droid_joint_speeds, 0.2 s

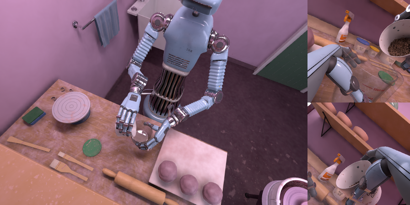R joints 31 20 -16 110 -4 -47 25, 660 -82 207, 61 5 -79, 77 20 60, 92, tips 16 35 129, 24 144 127, 6 143 128, -11 141 123, -28 142 106. L joints 32 27 -31 91 31 -27 78, 636 -18 91, 8 -90 -43, -100 -8 0, 105, tips 16 -30 127, 24 -152 126, 6 -151 127, -11 -148 122, -28 -148 106. Torso joints 419. Camera 848 42 850, -49 -9 -87, -38 92 12

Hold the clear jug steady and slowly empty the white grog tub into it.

[-0.01, 0.00, -0.13, 0.04, -0.24, 0.00, -0.13, 0.29, 0.000, 0.000, 0.000, 0.007, -0.002, 0.004, 0.000, 0.000, 0.000, -0.001, 0.005, -0.002, 0.000, 0.000, 0.000, 0.00, 0.00, 0.00, 0.00, 0.00, 0.00, 0.00, 0.16, 0.000, 0.000, 0.000, 0.000, 0.000, 0.000, 0.000, 0.000, 0.000, 0.000, 0.000, 0.000, 0.000, 0.000, 0.000, 0.000]
